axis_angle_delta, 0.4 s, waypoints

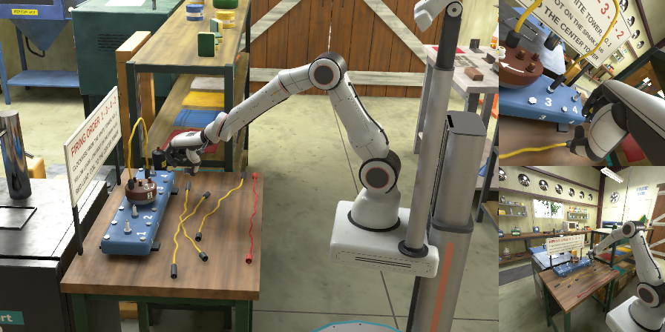R 775 -129 104, 21 -18 -96, 93 -26 26, 16, tips 25 40 154, 25 93 157, 9 62 105, -14 57 94, -30 55 84. Base. Camera 121 1640 1007, 20 -88 -43, -97 -23 2

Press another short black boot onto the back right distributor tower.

position: -5.8 2.0 -2.2; rotation: -0.90 0.44 0.02 28.0; gripper: 1.7; thumb: 0.0 0.0 0.0; index: 0.0 0.0 0.0; middle: 0.0 0.0 0.0; ring: 0.0 0.0 0.0; little: 0.0 0.0 0.0
base: 0.0 0.0 0.0
